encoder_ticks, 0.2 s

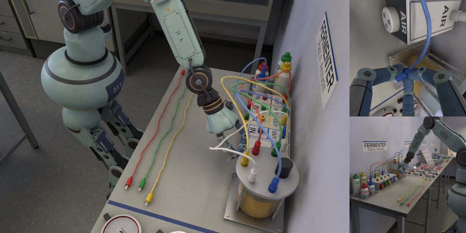R joints 23 41 98 -38 -3 53, 607 -262 97, 56 -23 -80, 63 -50 59, 7, tips 0 -18 145, 5 6 141, -6 6 143. Torso joints 289. Base. Camera 602 -827 756, -23 69 -69, 95 31 -1
2306,2516,3161,1610,2008,2649,7,0,-18,145,5,6,141,-6,6,143,289,0,0,2048

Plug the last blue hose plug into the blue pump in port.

2318,2516,3185,1562,1896,2749,0,0,2,135,-10,-6,129,12,-7,128,289,0,0,2048
